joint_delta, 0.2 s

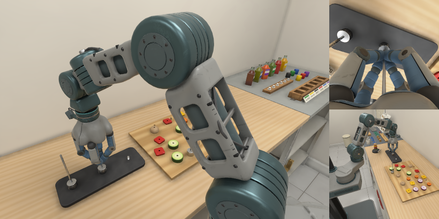R joints -42 24 27 93 0 60 135, 580 242 76, 0 0 -100, -45 -89 0, 0, tips 0 -9 157, 9 0 157, 0 9 157, -9 0 157. Torso joints 581. Base. Camera 115 343 516, 67 -53 -52, -62 -78 -1

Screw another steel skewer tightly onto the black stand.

R482523502496501502649500t500516489i475500482m500476482r524500483 B500500500
